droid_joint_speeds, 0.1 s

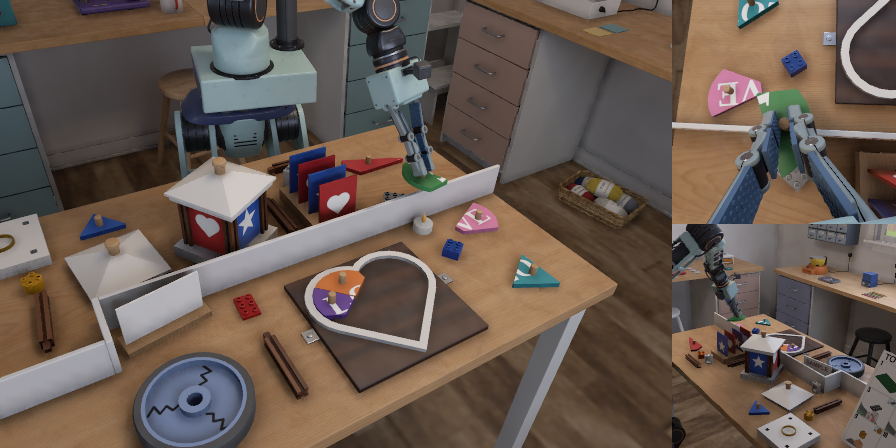R joints 30 45 74 123 92 -41 68, 499 255 137, 44 24 -87, 50 -87 1, 12. Torso joints 330. Base. Camera 1282 -181 674, -74 26 -62, 30 95 4

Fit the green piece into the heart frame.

[-0.19, -0.07, -0.19, -0.09, -0.14, -0.27, 0.76, 1.00, 0.004, 0.000, 0.000, 0.00]
